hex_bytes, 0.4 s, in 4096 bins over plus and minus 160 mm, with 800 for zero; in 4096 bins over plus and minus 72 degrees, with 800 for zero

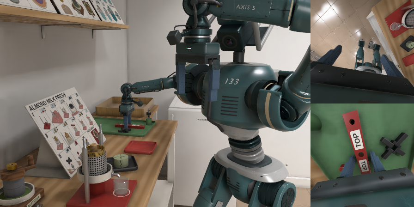R -158 474 1594, -1 100 -1, -24 -1 -97, 44. L 100 129 718, 0 100 0, -53 0 85, 110. Base. Camera 491, 0 21 98, 100 0 0

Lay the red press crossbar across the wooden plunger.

8017FC8098087F5800D23800800800800800800000800800800
